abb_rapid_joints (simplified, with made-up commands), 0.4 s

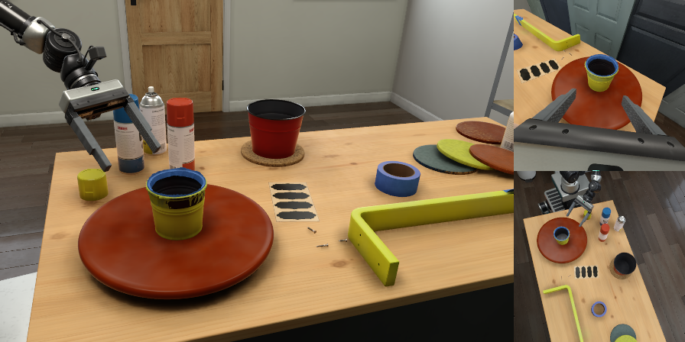R joints -102 38 -103 143 -21 27 -93, 366 -120 156, 31 -71 -63, -91 -40 0, 111. Torso joints 199. Camera 195 -1002 574, 41 79 -46, 89 -45 4
MoveAbsJ [-102.2,38.4,-102.7,142.7,-20.7,27.3,-93.3], v10, fine, tool0;
g_MoveTo 110.9;
Set_torso [198.9];

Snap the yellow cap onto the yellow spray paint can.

MoveAbsJ [-107.9,45.6,-104.5,141.9,-5.2,33.8,-103.6], v100, fine, tool0;
